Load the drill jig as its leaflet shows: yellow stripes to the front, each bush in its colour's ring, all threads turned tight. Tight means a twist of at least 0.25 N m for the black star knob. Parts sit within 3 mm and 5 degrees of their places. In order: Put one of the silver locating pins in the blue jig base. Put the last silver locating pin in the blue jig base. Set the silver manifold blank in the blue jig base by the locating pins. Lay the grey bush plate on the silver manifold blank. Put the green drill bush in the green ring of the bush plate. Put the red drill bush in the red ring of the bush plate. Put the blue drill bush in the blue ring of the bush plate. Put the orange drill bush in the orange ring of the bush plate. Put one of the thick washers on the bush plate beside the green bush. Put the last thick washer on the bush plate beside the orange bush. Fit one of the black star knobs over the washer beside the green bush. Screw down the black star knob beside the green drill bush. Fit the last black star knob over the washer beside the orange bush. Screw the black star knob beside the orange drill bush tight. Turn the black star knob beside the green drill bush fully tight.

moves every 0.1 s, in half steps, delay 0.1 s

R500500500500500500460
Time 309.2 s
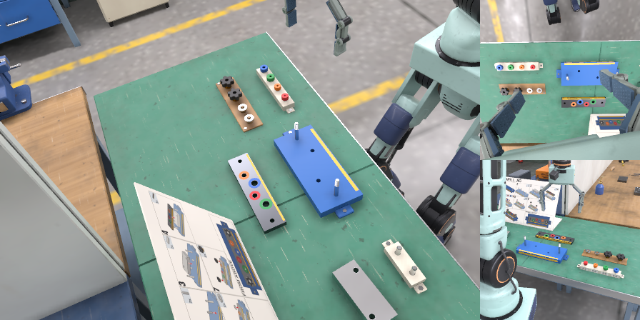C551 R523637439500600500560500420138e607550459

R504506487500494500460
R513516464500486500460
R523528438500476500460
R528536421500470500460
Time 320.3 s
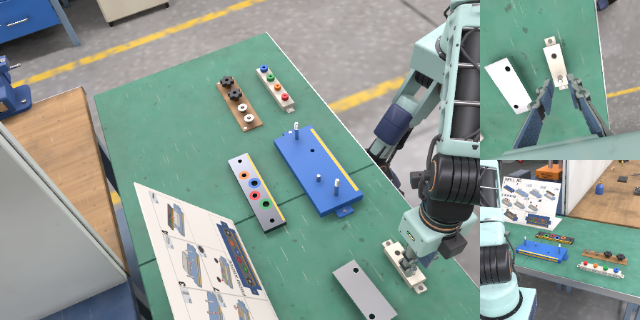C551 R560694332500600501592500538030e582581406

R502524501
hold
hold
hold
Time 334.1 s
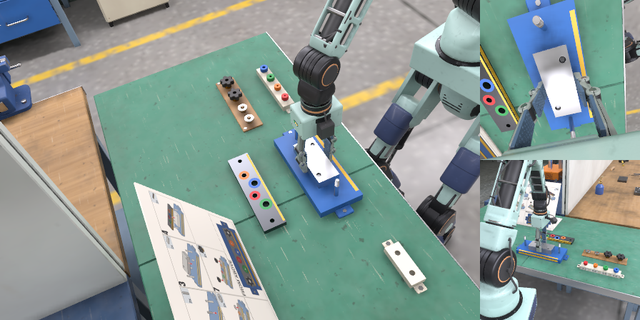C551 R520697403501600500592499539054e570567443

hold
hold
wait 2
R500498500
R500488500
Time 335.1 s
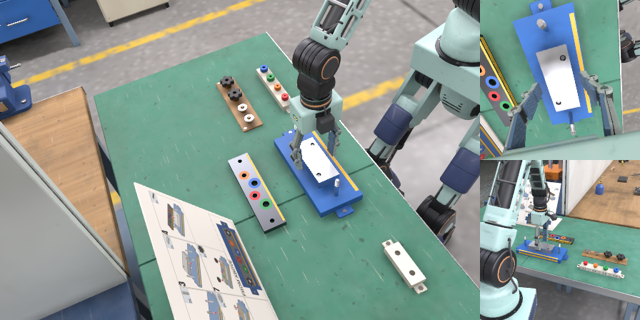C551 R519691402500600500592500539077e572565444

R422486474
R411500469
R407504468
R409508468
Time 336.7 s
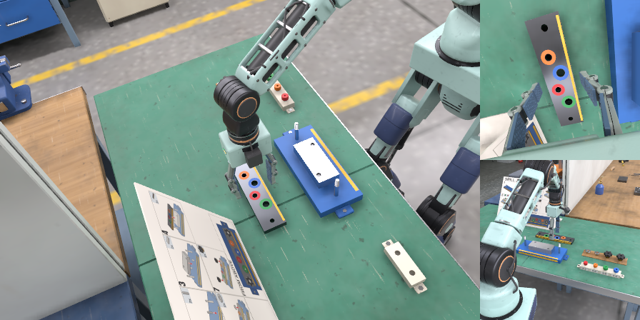C551 R482700390501600500592499539077e548594434

hold
R500500500
hold
R500500500499500502460
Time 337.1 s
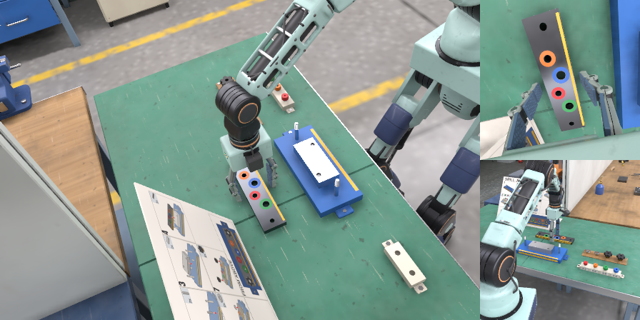C551 R482703390501600500592499539077e548595433

R500500500500500500460
R500500500500500500460
R500500500500500500460
R502500501500500500460
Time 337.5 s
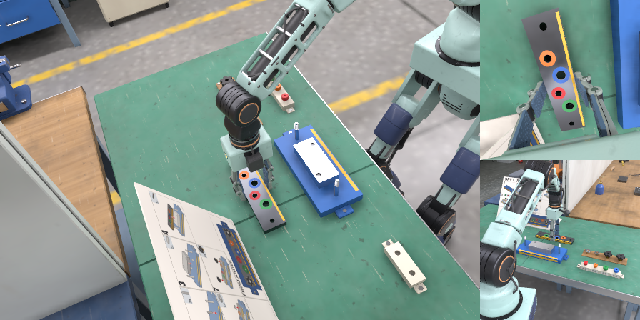C551 R482703390500600500592500539055e548595434

R500500500500500500490
R500496500500500500490
R504478501500500500490
R511454504
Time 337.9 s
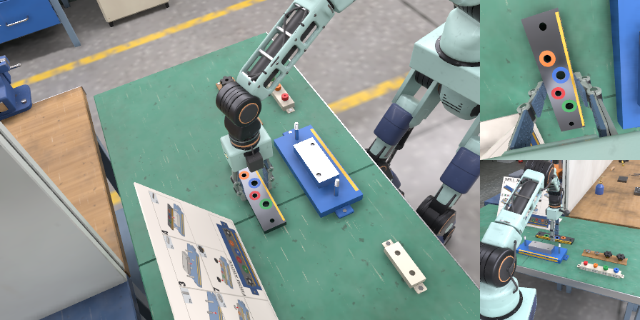C551 R482703390500600500592500539055e548595434

R529426509
R549410517
R566422524
R575436527
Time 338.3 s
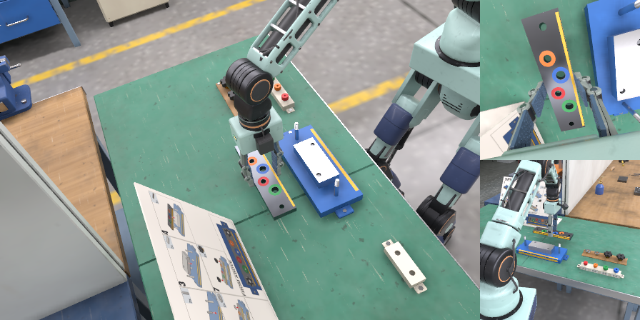C551 R490690393500600500592500539055e554584437

R582450527
R582452527
R584456528
R581462529
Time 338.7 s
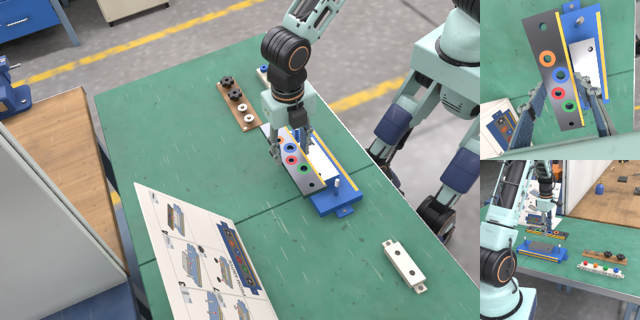C551 R508680399500600500592500539055e568569443

R560478523
R540494514
R519500506
hold
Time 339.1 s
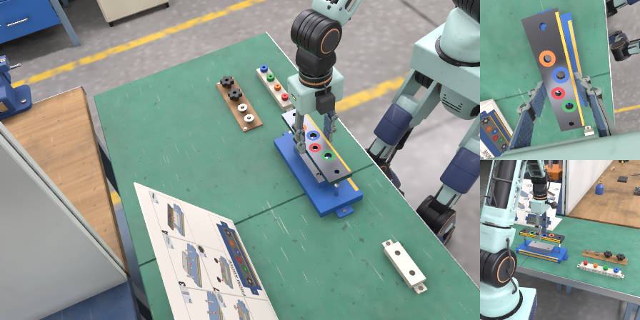C551 R520678403500600500592500539055e578561447

hold
hold
hold
R502504501
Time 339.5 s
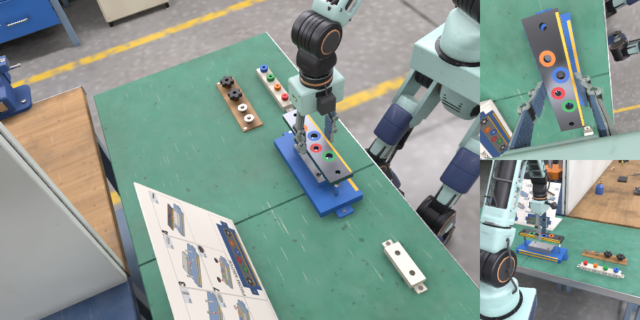C551 R520679403500600500592500539055e578561447

R502516501
R500516500
R500510500
R500510500
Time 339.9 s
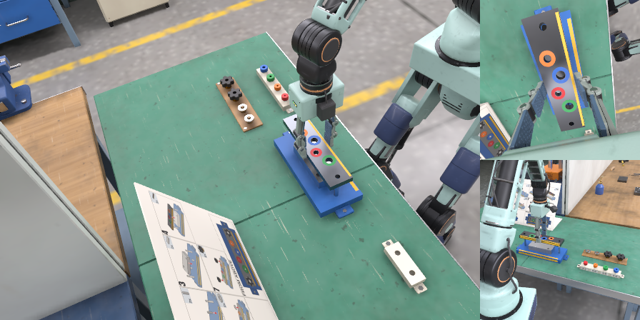C551 R520683403500600500592499539055e577562447

R502514501
R502514501
R502516501
R502516501
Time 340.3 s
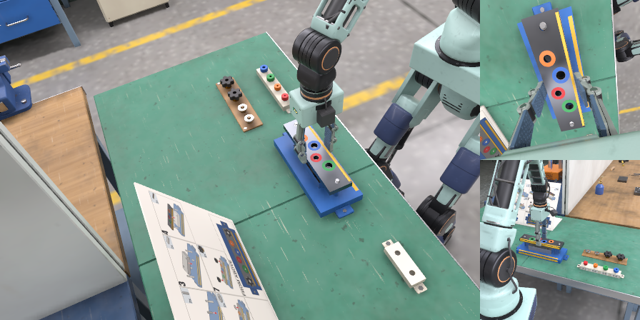C551 R520688403500600500592500539055e574563445

R502516501
R500506500
hold
hold
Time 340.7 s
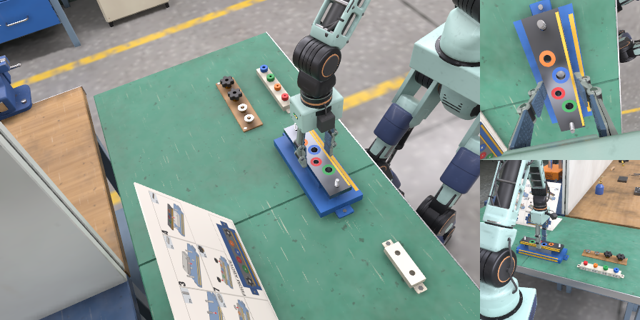C551 R520691403500600500592500539055e572565445

R500502500500500500514
hold
hold
R501500502
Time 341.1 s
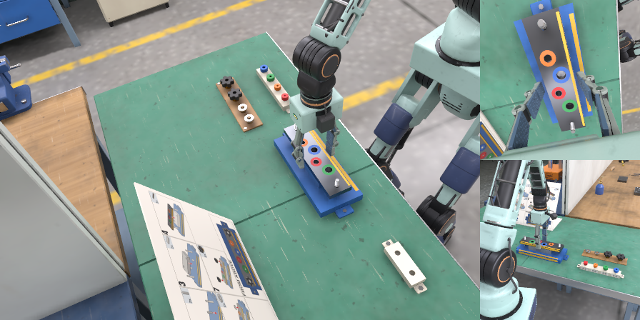C551 R520691403500600500592500539070e572565444

hold
hold
R502486501
R499464502
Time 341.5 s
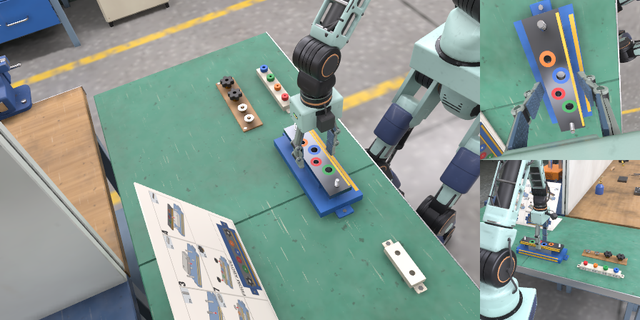C551 R520691403500600500592500539070e572565445

R494446521
R484442554
R477456583
R472480598
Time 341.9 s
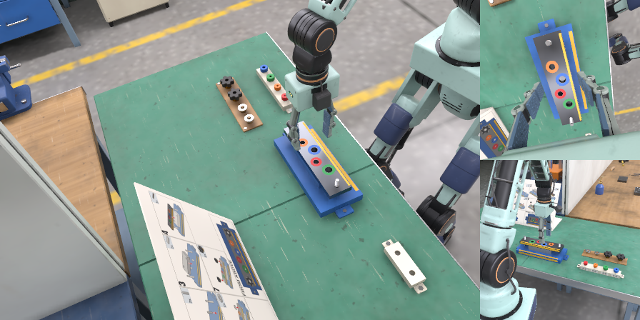C551 R518680411500600500592500539070e577561449

R470498604
R470504606
R469508610
R470508606
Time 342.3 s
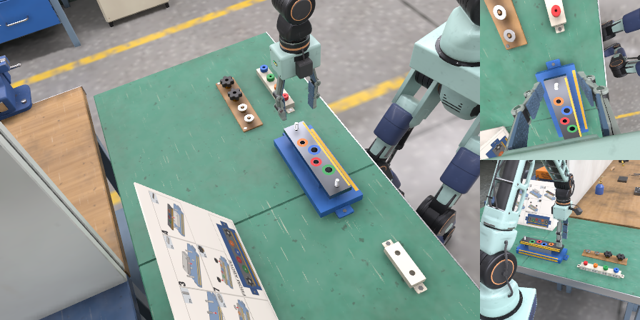C551 R511679434500600500592500539070e579559458

R469508608
R470508606
R470508606
R469508608
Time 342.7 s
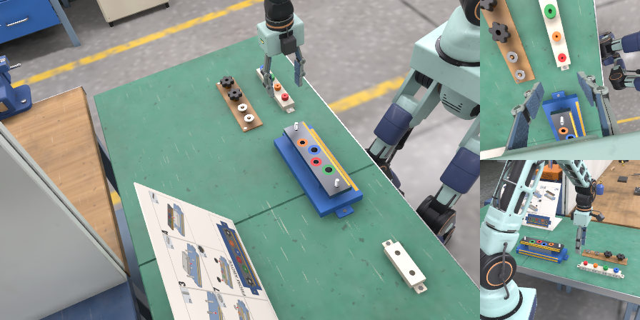C551 R505681457501600500592500539070e576560466

R470510606
R471518602
R474526586
R482536557
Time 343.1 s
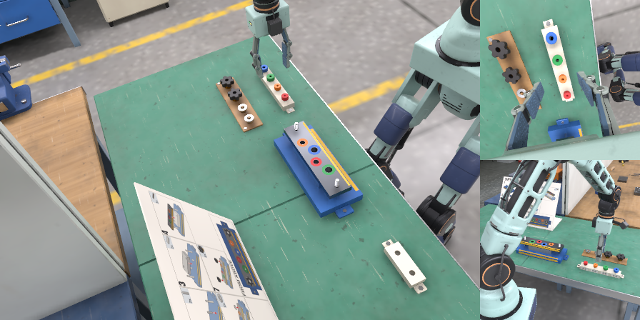C551 R498684480501600499592499539070e571564475

R491530531
R499514510
R500502500
hold
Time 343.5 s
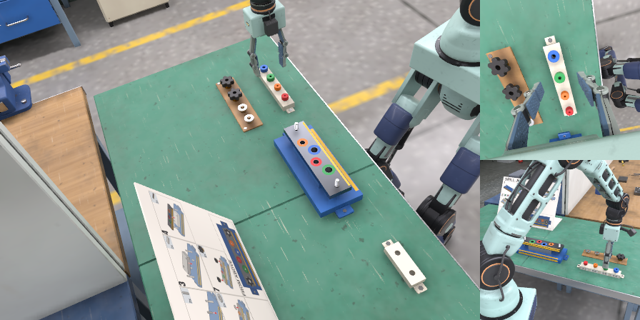C551 R497689486501600500592499539070e567568479

hold
R500516500500500500472
R500534500
R500540500
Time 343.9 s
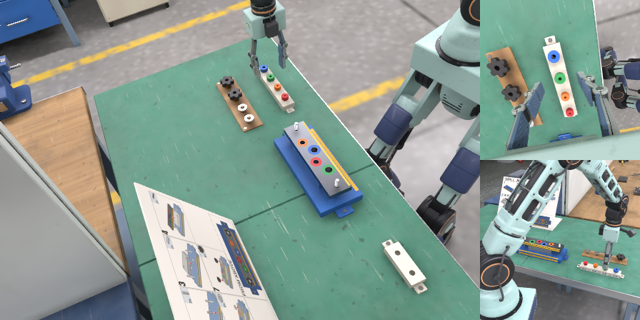C551 R497692486501600500592500539064e566568479

R500532500
R502518499
R500506500
hold
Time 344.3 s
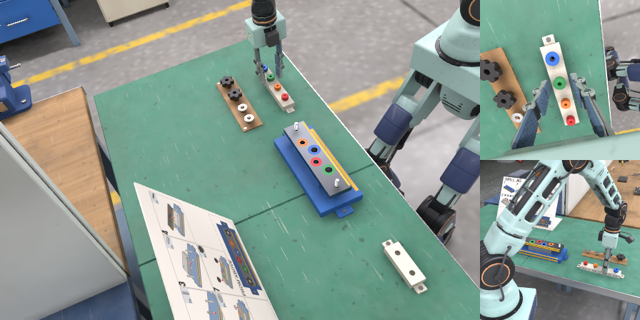C551 R497697486501600500592499539042e563571480

hold
R500500500499500502460
R500500500499500502460
R500498500500500500460
R498498499500500500466
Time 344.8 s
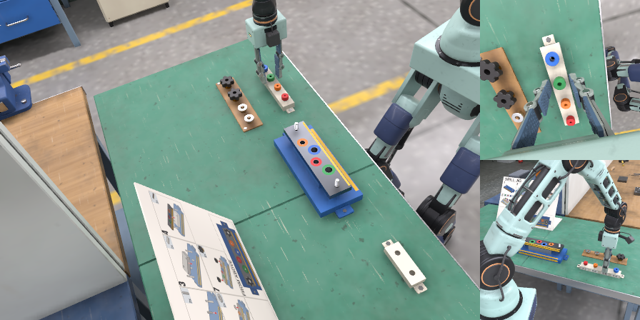C551 R497697486500600500592500539034e564571480

R500500500
hold
R500488500
R501468498
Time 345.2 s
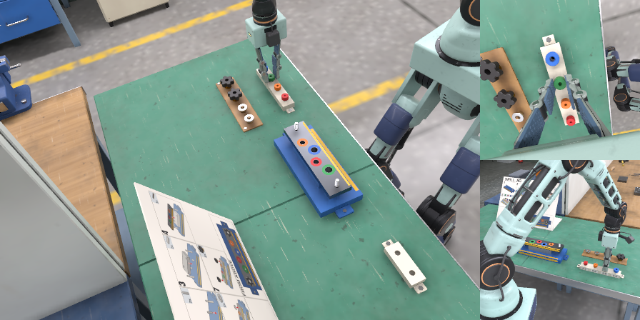C551 R497697486500600500592500539023e564571480

R504446487
R510432467
R517434445
R525448424
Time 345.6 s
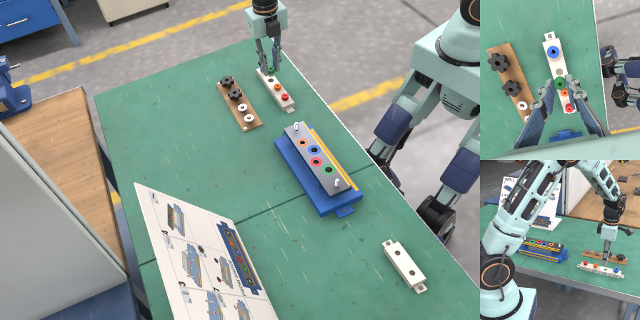C551 R498687483499600500592501539023e569566477

R529466411
R531478405
R530486402
R530490402
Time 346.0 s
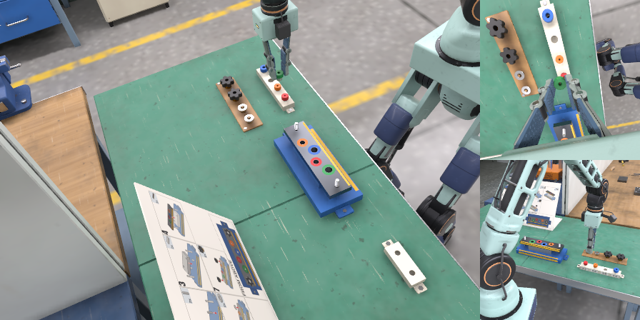C551 R504678464499600500592501539023e577560469

R529492404
R530494401
R532494401
R531492405
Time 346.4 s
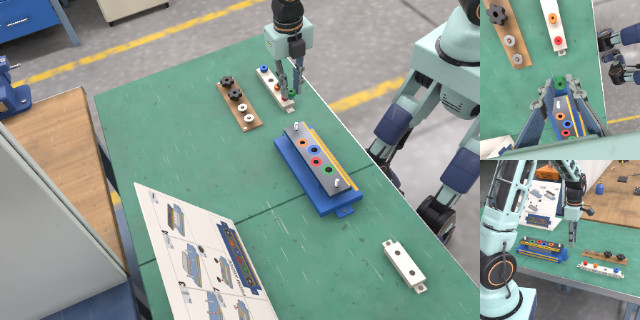C551 R510676442500600500592500539023e581558462

R532492403
R530494402
R530492402
R530492402
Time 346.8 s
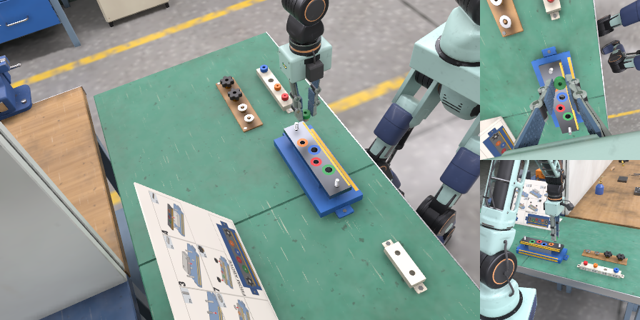C551 R517675421500600500592500539023e583557455

R532494403
R529494404
R527500418
R521512439
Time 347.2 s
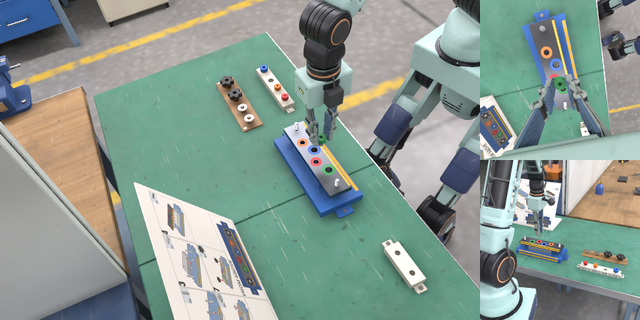C551 R523674402500600501592500539023e582559447

R511516466498500499500
hold
hold
hold
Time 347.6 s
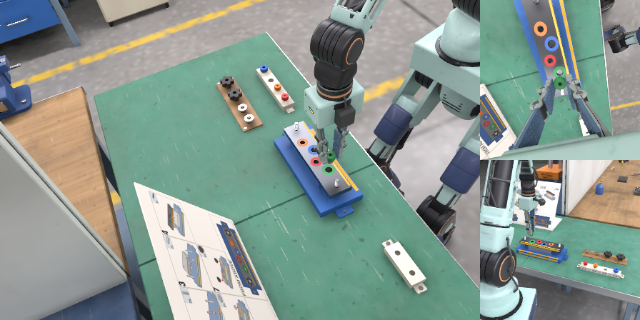C551 R527676391500600500592500539023e580561443

R500500500
R500504500
R499520502
R499536504
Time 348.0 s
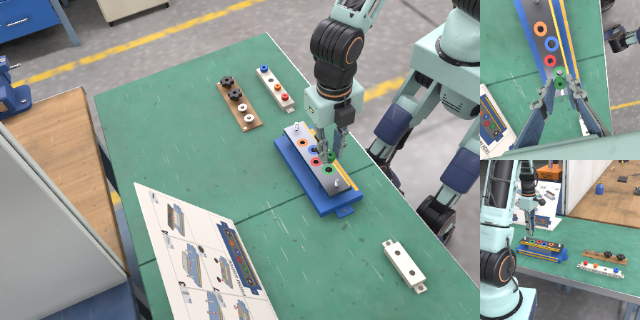C551 R527676391500600500592500539023e580561443

R499538504
R499532502
R501524502
R500518500
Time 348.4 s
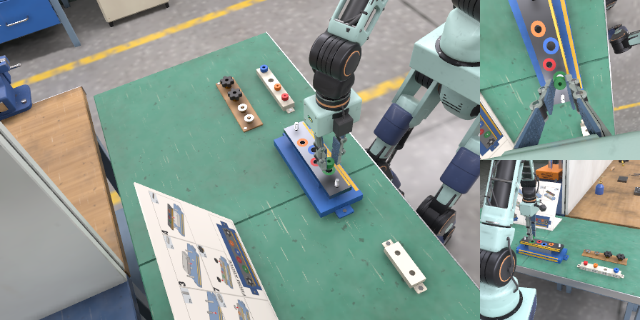C551 R526683391500600500592500539023e577563442

R500518500
R500520500
R500512500
hold
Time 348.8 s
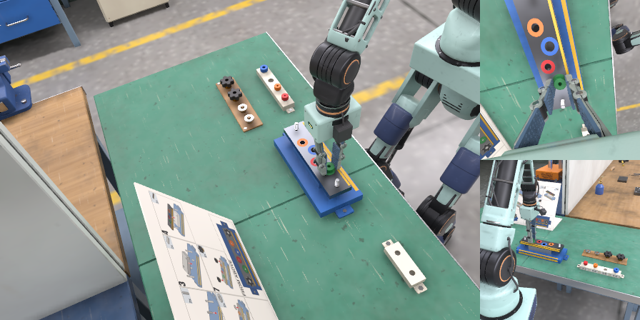C551 R526687391500600500592500539023e575564441

hold
R500502500500500500515
hold
hold
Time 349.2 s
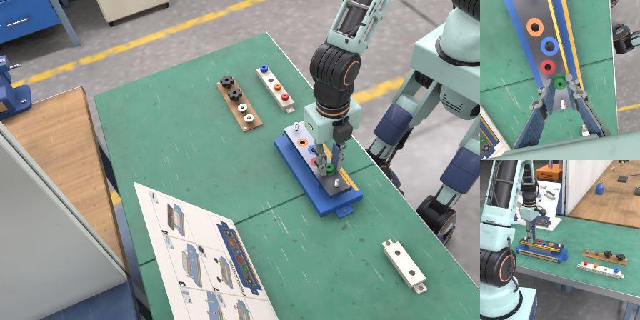C551 R526688391500600500592500539026e575564441

hold
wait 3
R500498500
R499486504
R497464510
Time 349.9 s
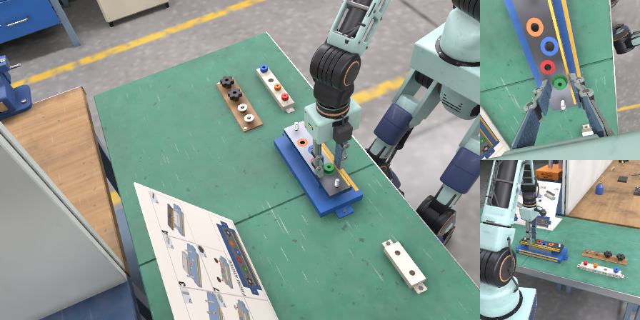C551 R526688391500600500592500539038e575564441

R490456533
R479466569
R473480596
R470490604
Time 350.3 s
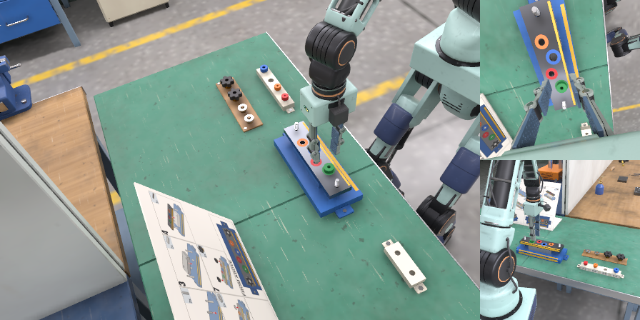C551 R525681397499600500592501539038e579560446

R470496606
R470496606
R469496608
R470496606
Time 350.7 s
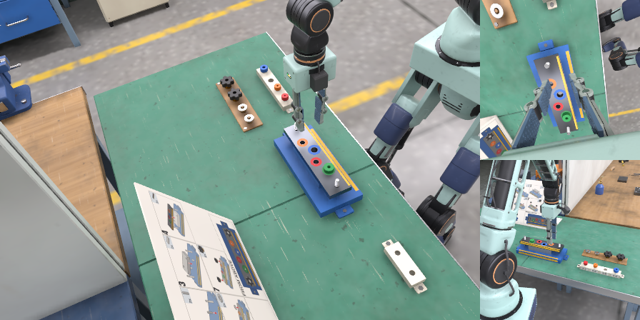C551 R518679423500600499592500539038e581558456

R470500606
R470504606
R471514602
R472528600
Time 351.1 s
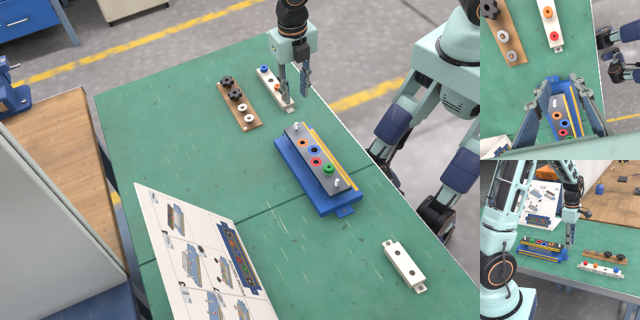C551 R511679446500600499592500539038e580558464

R477542581e469520534
R485548548e467520526
R494538521
R498520506
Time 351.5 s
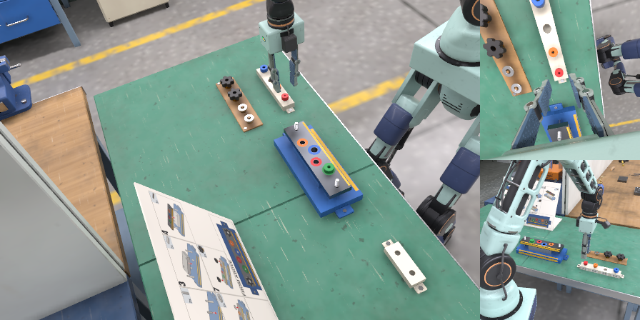C551 R506687463500600499592500539038e574562471

hold
hold
hold
R500516500
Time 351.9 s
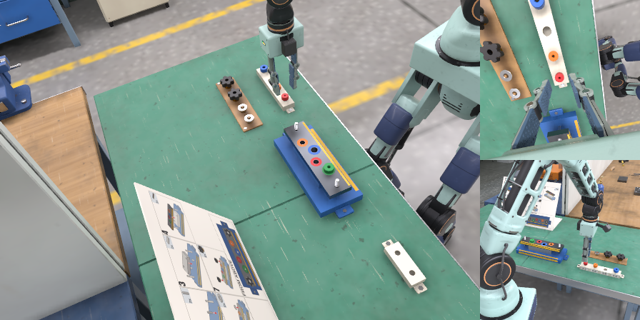C551 R506689464500600500592500539038e573563471

R500534500
R498538499
R498532499
R500520500
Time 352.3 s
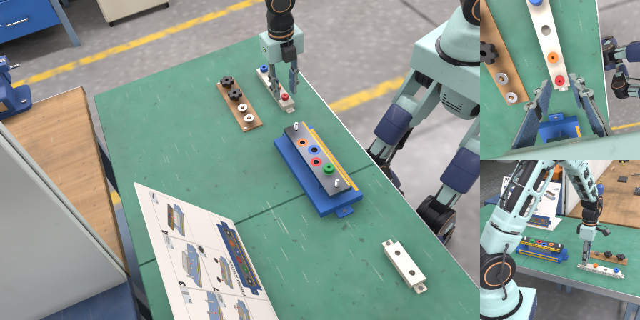C551 R506695464500600500592500539038e569565471

hold
hold
R502498501500500500462
hold
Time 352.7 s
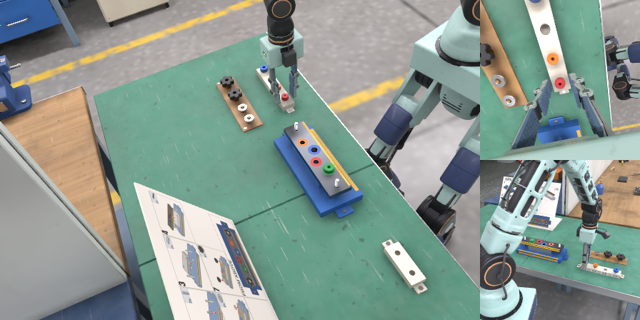C551 R506697464500600500592500539038e568566471

R500500500
hold
hold
hold
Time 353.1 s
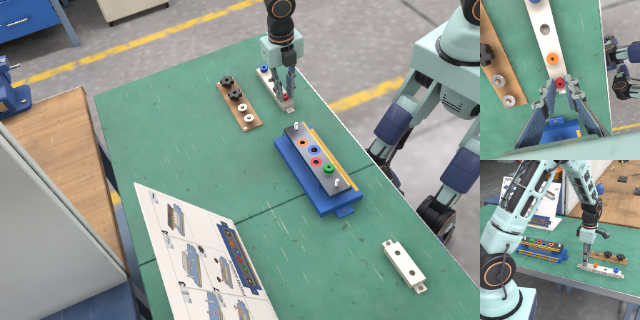C551 R506697464500600500592500539019e568566471

R500498500
R501478498
R502454494
R505432478
R509424457
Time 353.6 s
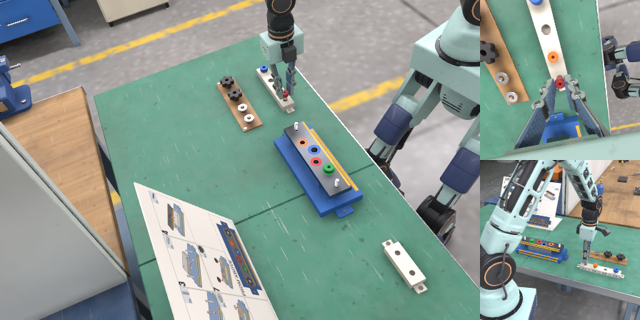C551 R506692463500600500592500539019e571564471

R515434431
R519450412
R520466401
R521478398
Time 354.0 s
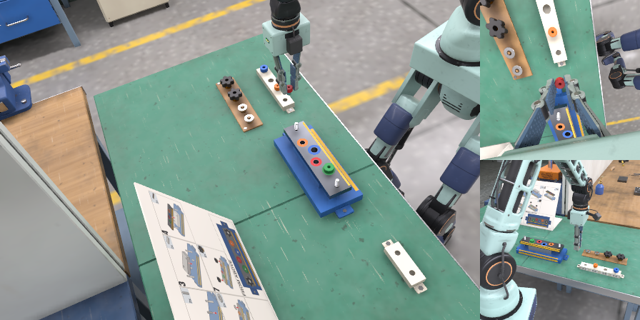C551 R509678450500600500592500539019e580558465

R521486398
R521490396
R524492394
R523494396
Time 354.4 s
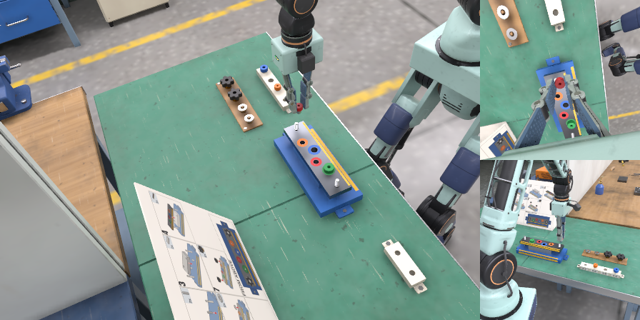C551 R514674427500600500592500539019e581558458

R521494396
R522498402
R517508424
R511516449
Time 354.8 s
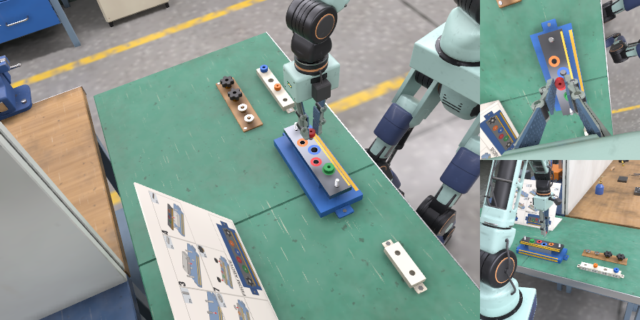C551 R519673404500600500592500539019e579560450

R505514476
R500504494
hold
hold
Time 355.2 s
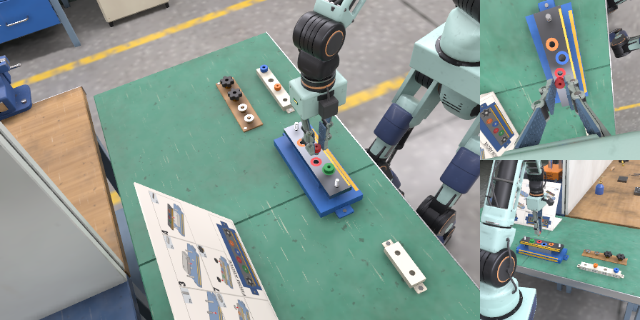C551 R520676397500600500592500539019e577561446

R501520502
R501538502
R499542502
R499532502
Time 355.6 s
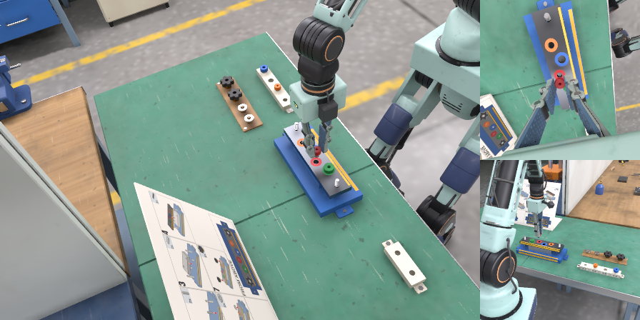C551 R520680398500600500592500539019e576562446

R499522502
R500516500
R500518500
R500520500
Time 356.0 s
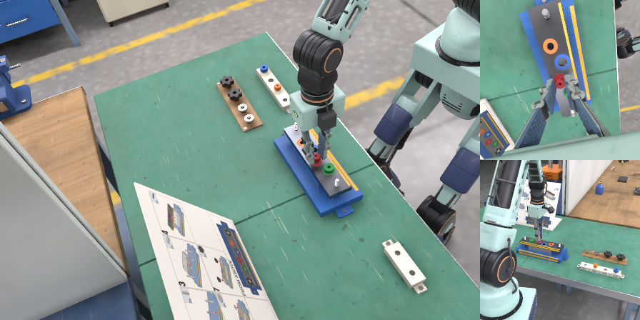C551 R520685398500600500592500539019e573564445

R500512500
R501504498
hold
hold
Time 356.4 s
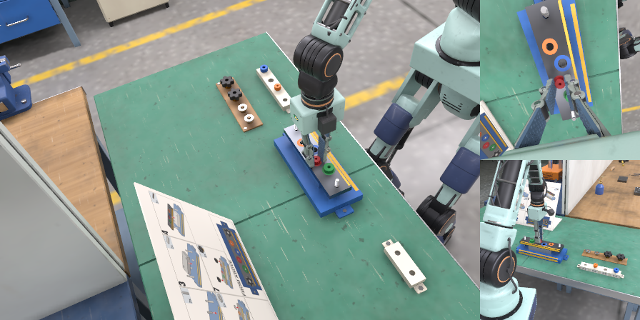C551 R520688398500600500592500539019e572565444

R500504500500500500523
hold
R500502500
hold
hold
